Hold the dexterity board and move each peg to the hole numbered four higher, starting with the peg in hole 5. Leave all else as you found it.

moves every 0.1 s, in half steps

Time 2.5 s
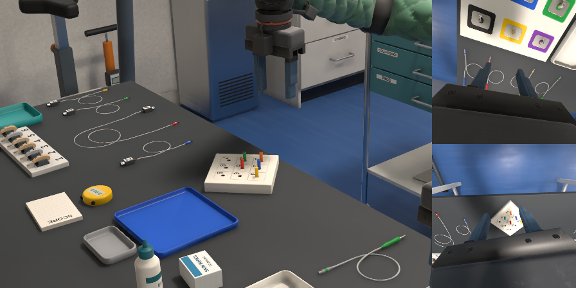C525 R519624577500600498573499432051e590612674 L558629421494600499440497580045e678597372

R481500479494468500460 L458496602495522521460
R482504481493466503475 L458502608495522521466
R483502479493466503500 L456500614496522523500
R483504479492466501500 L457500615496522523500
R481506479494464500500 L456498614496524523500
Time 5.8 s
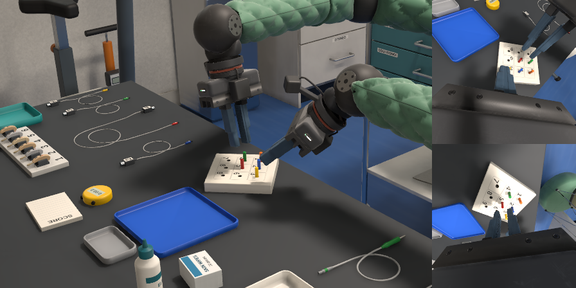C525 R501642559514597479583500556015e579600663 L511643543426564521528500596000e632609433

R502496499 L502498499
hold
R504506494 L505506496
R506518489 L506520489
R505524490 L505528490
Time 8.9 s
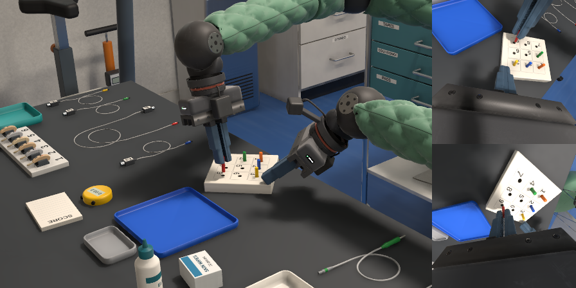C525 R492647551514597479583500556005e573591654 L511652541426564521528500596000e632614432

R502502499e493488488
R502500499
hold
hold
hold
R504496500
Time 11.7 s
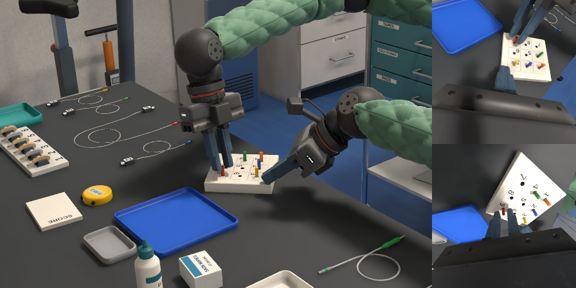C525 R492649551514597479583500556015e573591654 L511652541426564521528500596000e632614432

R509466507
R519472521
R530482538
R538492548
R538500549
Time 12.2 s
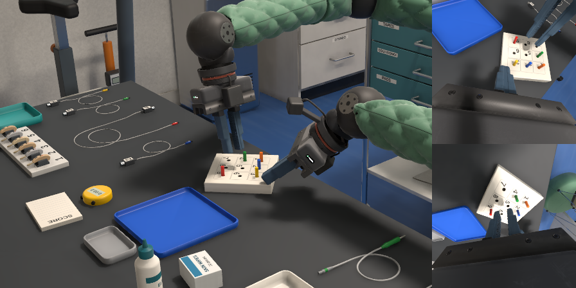C525 R499645560514597478583500556015e578597661 L511652541426564521528500596000e632614432

R534506543 L502506499
R523512527
R514520514
R508524505
R505520502
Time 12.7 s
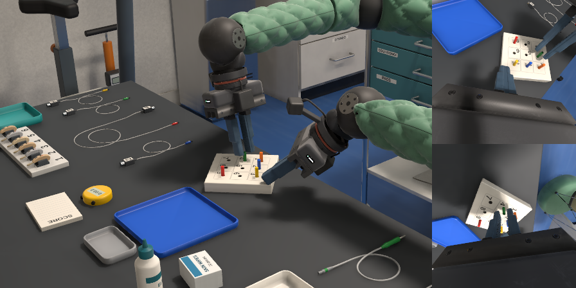C525 R503650565514597479583500556015e583605667 L511652541426564521528500596000e632614432

R503512501 L502506499
R503504501
hold
hold
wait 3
R501496497
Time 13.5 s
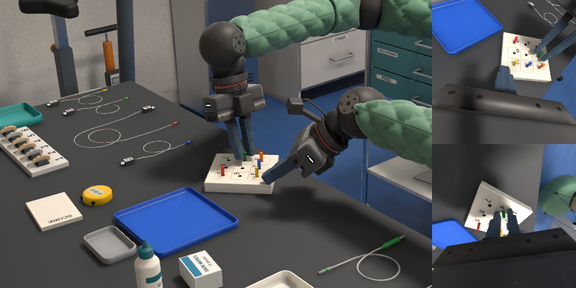C525 R503652565514597479583500556015e583606668 L511652541426564521528500596000e632614432

hold
hold
R502498499
hold
R502496499500500500485
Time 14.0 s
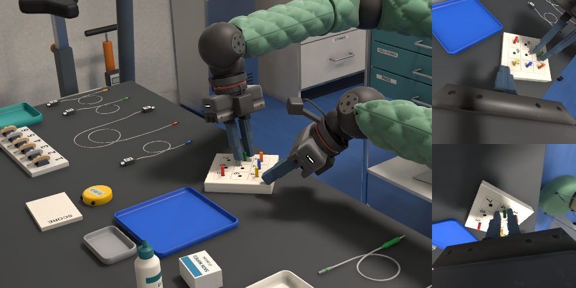C525 R503652565514597479583500556015e583605667 L511652541426564521528500596000e632614432

hold
hold
hold
R503496501
R504486500
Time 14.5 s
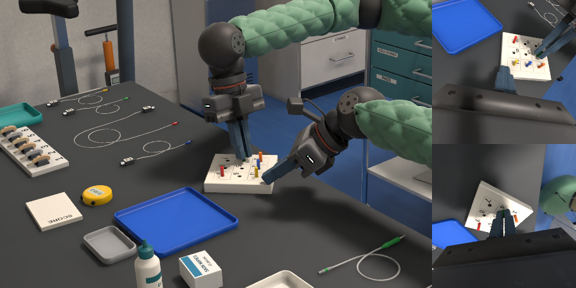C525 R503652565514597479583500556005e583605667 L511652541426564521528500596000e632614432

R504478500
R502474499
R499474498
R489478489
R478484481
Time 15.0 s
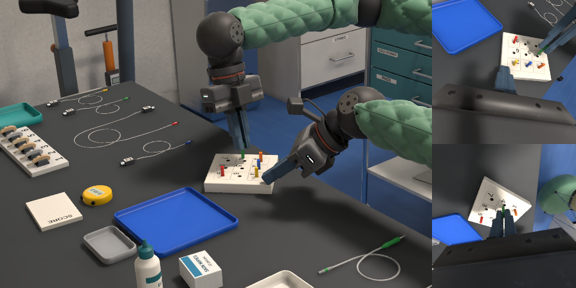C525 R502647564515597479583500556005e582603666 L511652541426564521528500596000e632614432

R470492477
R468498478e470462462
R476502483e474476467
R484502487
R493502492
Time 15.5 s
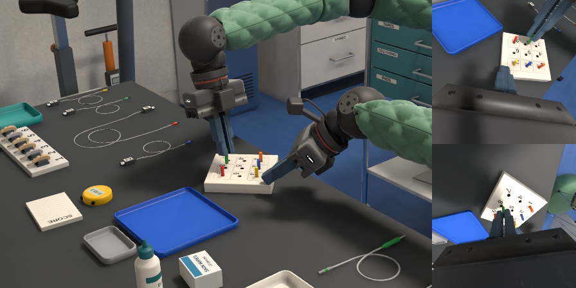C525 R494647559515597479583500556005e576595659 L511652541426564521528500596000e632614432

R499502498
R502500499
R502500499
hold
hold
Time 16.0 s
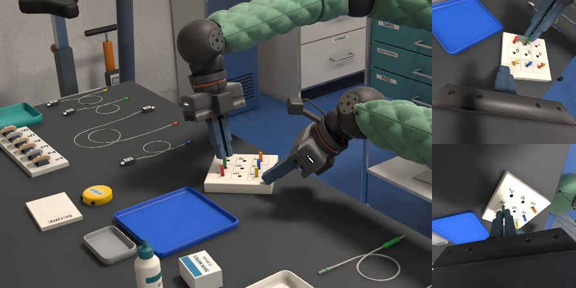C525 R493648558514597479583500556005e576595659 L511652541426564521528500596000e632614432

hold
hold
hold
R503496503
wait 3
R504498499
R504500499
R504504499
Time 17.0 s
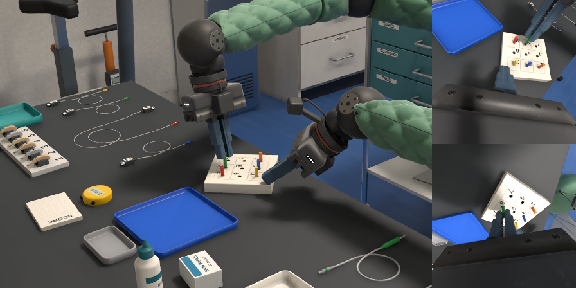C525 R493648559514597479583500556005e576595659 L511652541426564521528500596000e632614432

R504508499
R503512501
R503516501
R503508501
hold
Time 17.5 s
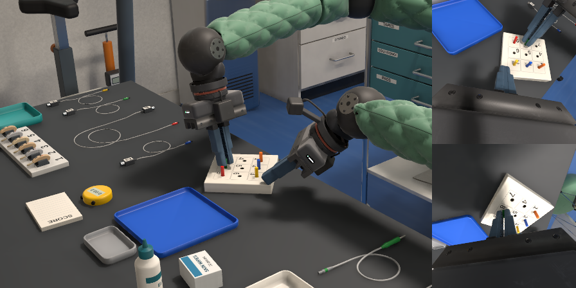C525 R493652559515597478583500556005e576596659 L511652541426564521528500596000e632614432

hold
R503496501500500500510
hold
hold
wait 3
R504490499
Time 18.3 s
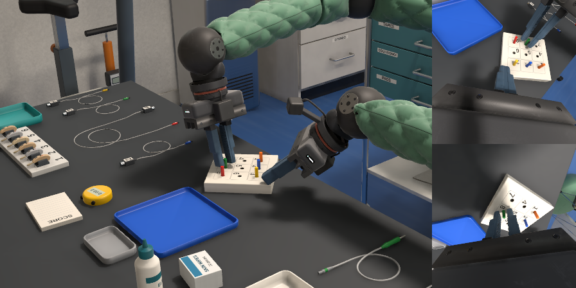C525 R493652559515597478583500556015e576596659 L511652541426564521528500596000e632614432

R504478499
R506468498
R510466494
R524472484
R539482474
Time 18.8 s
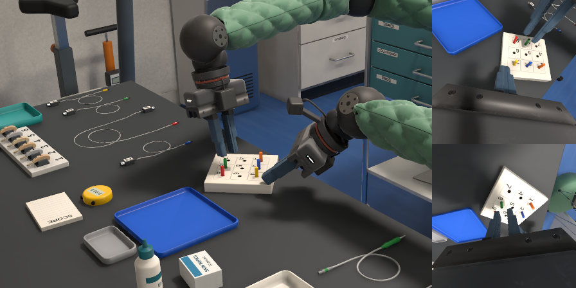C525 R496646557515597478583500556015e576595659 L511652541426564521528500596000e632614432

R549492466
R552498463
R546506469
R533514479
R517518489
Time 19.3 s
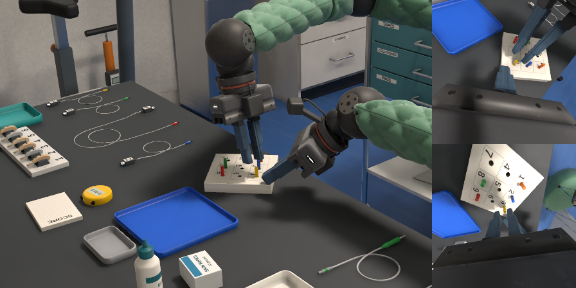C525 R507647549514597479583500556015e577595660 L511652541426564521528500596000e632614432

R509522496
R504520500
R503512501
R502504499
R502500499
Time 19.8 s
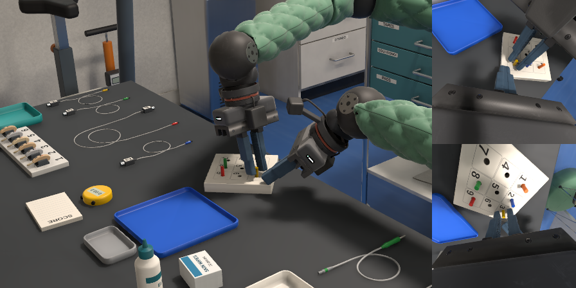C525 R508652548515597478583500556015e577596660 L511652541426564521528500596000e632614432

hold
hold
hold
R502496499501500502485
hold
R504496500500500500500
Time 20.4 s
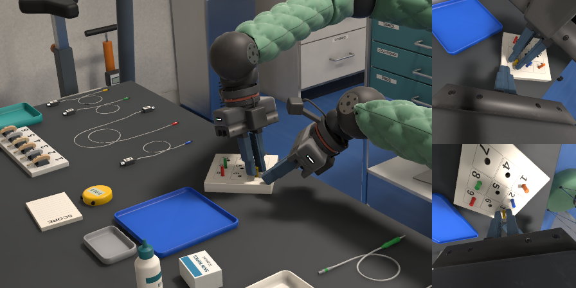C525 R508652548514597479583500556006e577596660 L511652541426564521528500596000e632614432

hold
hold
hold
R502490499
R502482499
R503476501
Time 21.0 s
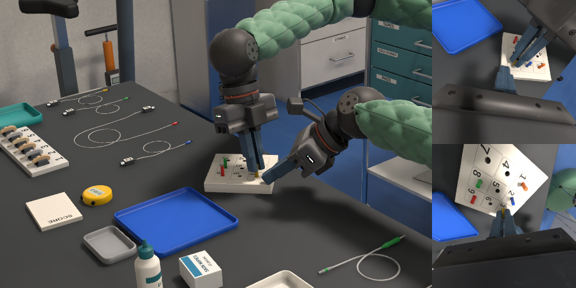C525 R508650548514597479583500556005e577596660 L511652541426564521528500596000e632614432

R503474501
R495476510
R485480527
R474486542
R466492552 L501506502
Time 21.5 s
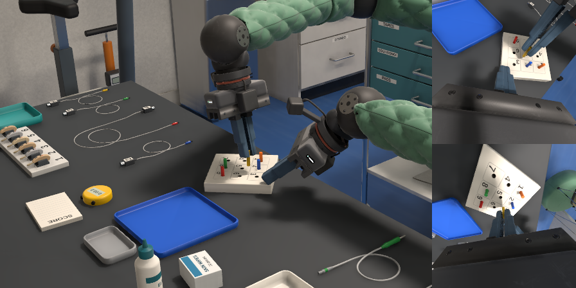C525 R503645555514597478583500556005e578597662 L511652541426564521528500596000e632614432

R463496555
R466500552 L502506499
R474502542
R483502528
R491504516
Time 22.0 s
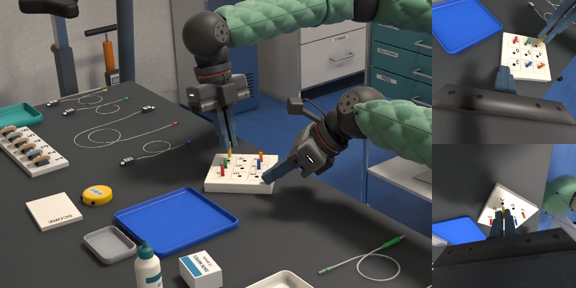C525 R495647566514597479583500556005e580600664 L511652541426564521528500596000e632614432

R498504507
R501502502
R503500501
hold
hold
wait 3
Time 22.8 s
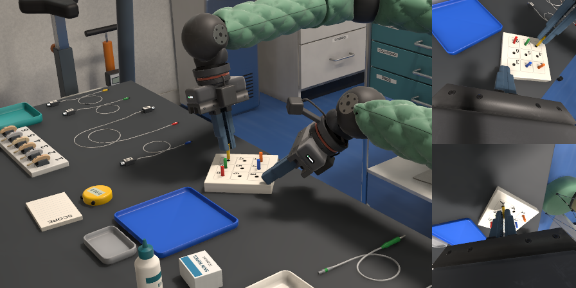C525 R495648567514597479583500556005e580600664 L511652541426564521528500596000e632614432

R501498497
hold
R504496499
hold
hold
R503498501
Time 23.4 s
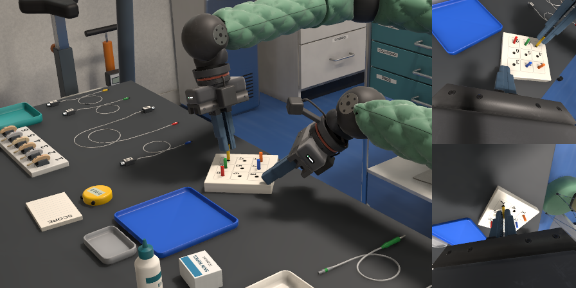C525 R495648566514597479583500556005e580600664 L511652541426564521528500596000e632614432

R503502501
R502506499
R502508499
R503512501
R504518500
